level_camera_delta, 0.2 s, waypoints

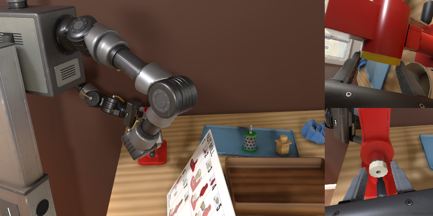R -76 623 1169, 6 36 93, 98 -18 1, 43. L -76 624 1303, 88 23 -42, -26 97 -1, 64. Base. Camera 769, -2 40 92, 100 4 0

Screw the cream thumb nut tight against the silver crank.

R500501501516494458500 L500500499500501500490 B500500500
